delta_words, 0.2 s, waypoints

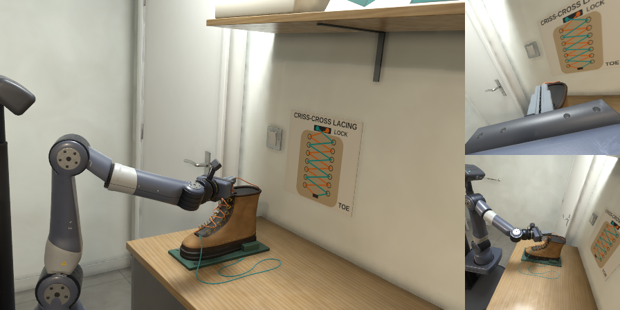R 20 383 1387, 52 0 85, 85 1 -52, 1. Base. Camera 642, 1 21 98, 100 -6 0

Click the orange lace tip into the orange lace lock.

R down 3 near 1 tipleft 1 close 1 B500500500
